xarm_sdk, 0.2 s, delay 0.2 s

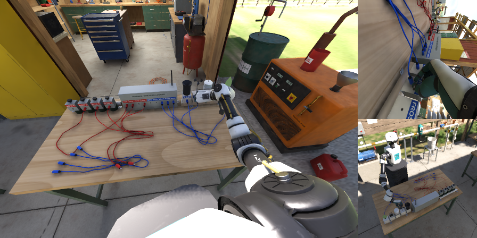R 635 -409 81, 73 -17 -67, 23 97 0, 0, tips 16 37 122, 16 55 123, 7 43 72, -10 40 65, -21 39 58. Base. Head -22 48. Camera 71 -35 635, 61 -25 -75, -37 -93 0
arm.set_servo_cartesian([635.2, -409.0, 80.6, 179.6, 48.3, 166.2])
arm.set_gripper_position(0)
arm.move_thumb(15.7, 37.0, 122.4)
arm.move_index(16.5, 55.1, 123.2)
arm.move_middle(6.5, 43.4, 72.4)
arm.move_ring(-9.8, 40.1, 64.8)
arm.move_little(-21.3, 38.9, 58.3)
base.move(0.0, 0.0, 0.0)
head.move(-21.9, 48.0)

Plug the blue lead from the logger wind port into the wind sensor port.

arm.set_servo_cartesian([617.3, -401.1, 67.7, 179.8, 49.0, 164.8])
arm.set_gripper_position(78)
arm.move_thumb(15.6, 29.8, 124.7)
arm.move_index(15.3, 63.9, 125.4)
arm.move_middle(6.5, 43.6, 74.1)
arm.move_ring(-9.9, 40.3, 66.6)
arm.move_little(-21.1, 38.9, 60.0)
base.move(0.2, -0.1, 0.0)
